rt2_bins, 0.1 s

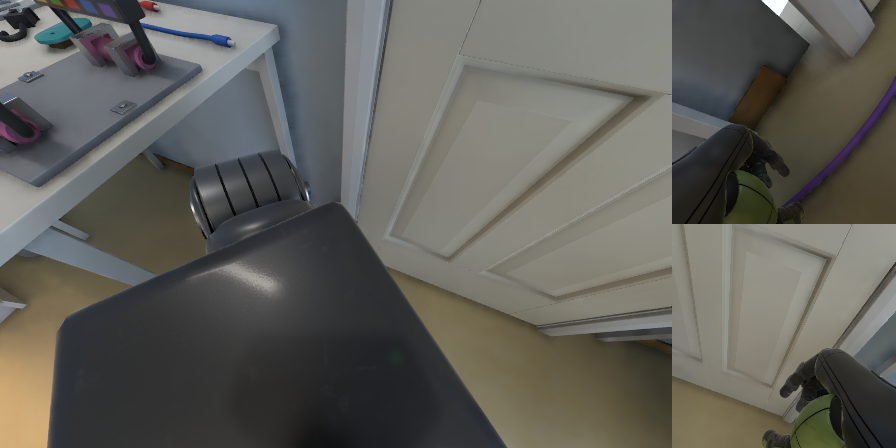R 498 -310 722, -19 27 -94, 82 57 -1, 23, tips 15 21 124, 15 74 126, 6 43 74, -10 40 66, -22 39 59. L 95 490 31, -10 25 -96, -84 -54 -5, 17, tips 15 -25 124, 15 -69 126, 6 -43 74, -10 -41 65, -21 -39 59. Base. Head 62 60. Camera 51 59 973, 24 44 -87, 88 -47 0

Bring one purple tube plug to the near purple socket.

0 128 128 128 128 128 128 193 128 128 128 128 128 128 128 128 128 128 128 128 128 128 128 128 128 127 128 128 128 210 128 128 128 128 128 128 128 128 128 128 128 128 128 128 128 128 128 128 128 128
